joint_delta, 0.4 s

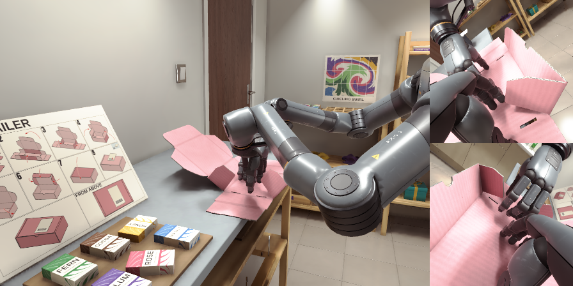R joints 41 36 -36 97 80 -76 -42, 562 -50 877, 1 3 -100, 2 100 3, 96, tips 17 -11 122, 29 106 123, 6 106 125, -18 107 121. L joints 34 46 -32 111 79 -75 -30, 523 90 898, -1 -2 -100, -16 99 -1, 61, tips 17 -9 123, 27 -87 125, 6 -85 124, -16 -85 121. Torso joints 632. Base. Camera 209 938 1240, 45 -86 -24, -89 -46 -1

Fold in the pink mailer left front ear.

R498495493487499503494500t502502501i500500500m500503500r500500500 L533481498446512495476501t500501500i500500500m500499500r500499500 B500500500
